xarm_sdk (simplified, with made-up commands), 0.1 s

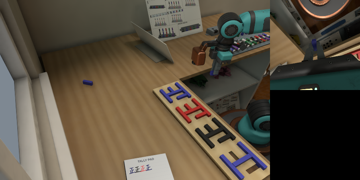R 330 163 92, 1 -1 -100, -77 63 -1, 13. Base. Camera 92 987 644, 51 -56 -66, -74 -67 -1
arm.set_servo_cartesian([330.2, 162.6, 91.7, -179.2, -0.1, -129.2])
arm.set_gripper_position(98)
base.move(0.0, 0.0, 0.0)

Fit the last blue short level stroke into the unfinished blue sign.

arm.set_servo_cartesian([287.6, 216.1, 93.0, -180.3, -0.1, -141.2])
arm.set_gripper_position(0)
base.move(0.1, -0.1, 0.0)
